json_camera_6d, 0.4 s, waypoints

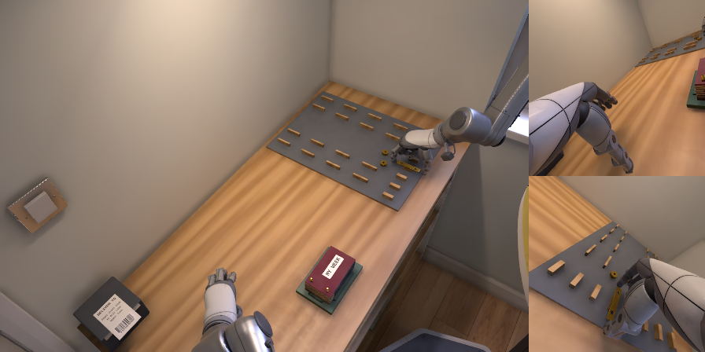R 430 -32 1214, 7 65 76, -78 -44 45, 50, tips 11 6 134, 17 97 136, 7 47 80, -11 43 71. L -67 291 940, 14 37 92, 27 88 -39, 104, tips 9 10 133, 25 -112 135, 6 -113 135, -11 -113 131. Base. Camera 956, -9 -66 -75
{"right": {"position": [0.430, -0.032, 1.214], "rotation": [-0.623, 0.622, -0.475, -0.779, -0.436, 0.451], "gripper": 0.050, "thumb": [0.011, 0.006, 0.134], "index": [0.017, 0.097, 0.136], "middle": [0.007, 0.047, 0.080], "ring": [-0.011, 0.043, 0.071]}, "left": {"position": [-0.067, 0.291, 0.940], "rotation": [0.953, -0.303, -0.024, 0.270, 0.880, -0.391], "gripper": 0.104, "thumb": [0.009, 0.010, 0.133], "index": [0.025, -0.112, 0.135], "middle": [0.006, -0.113, 0.135], "ring": [-0.011, -0.113, 0.131]}, "base": [0.000, 0.000, 0.000]}

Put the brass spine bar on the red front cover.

{"right": {"position": [0.430, -0.032, 1.214], "rotation": [-0.615, 0.628, -0.477, -0.785, -0.432, 0.443], "gripper": 0.029, "thumb": [0.012, 0.013, 0.134], "index": [0.017, 0.090, 0.136], "middle": [0.007, 0.047, 0.079], "ring": [-0.011, 0.043, 0.070]}, "left": {"position": [-0.067, 0.292, 0.939], "rotation": [0.952, -0.304, -0.025, 0.270, 0.880, -0.391], "gripper": 0.104, "thumb": [0.009, 0.010, 0.133], "index": [0.025, -0.112, 0.135], "middle": [0.006, -0.113, 0.135], "ring": [-0.011, -0.113, 0.131]}, "base": [0.000, 0.000, 0.000]}
